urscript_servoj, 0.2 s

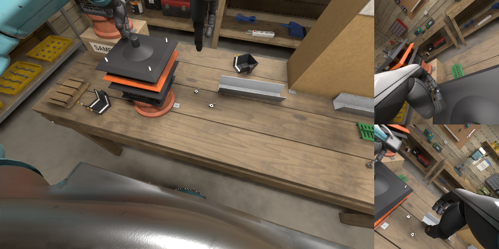R joints 132 0 -97 90 82 -84 93, 507 76 312, 2 0 -100, 100 -3 2, 41, tips 15 19 124, 24 75 126, 7 74 125. L joints 86 57 -58 108 52 -97 65, 572 335 241, 0 0 -100, -90 -43 0, 4, tips 18 -33 105, 19 -60 107, 6 -43 74. Torso joints 219. Base. Camera 167 18 513, 45 13 -88, 27 -96 0
servoj([2.2982, -0.0009, -1.7015, 1.5761, 1.4268, -1.4611, 1.6150]) # right
rq_move(146) # right
set_thumb([0.015, 0.019, 0.124]) # right
set_index([0.024, 0.075, 0.126]) # right
set_middle([0.007, 0.074, 0.125]) # right
servoj([1.5034, 0.9937, -1.0133, 1.8832, 0.9066, -1.6889, 1.1310]) # left
rq_move(243) # left
set_thumb([0.018, -0.033, 0.105]) # left
set_index([0.019, -0.060, 0.107]) # left
set_middle([0.006, -0.043, 0.074]) # left
set_torso([0.219])
set_base([0.000, 0.000, 0.0000])

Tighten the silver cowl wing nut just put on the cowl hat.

servoj([2.2976, -0.0019, -1.7021, 1.5746, 1.4267, -1.4612, 1.6144]) # right
set_thumb([0.015, 0.018, 0.124]) # right
servoj([1.4498, 1.0965, -0.9511, 1.8428, 1.1266, -1.4012, 0.6232]) # left
rq_move(238) # left
set_thumb([0.017, -0.032, 0.106]) # left
set_index([0.017, -0.063, 0.109]) # left
set_middle([0.006, -0.044, 0.075]) # left
set_base([0.000, 0.000, -0.0001])
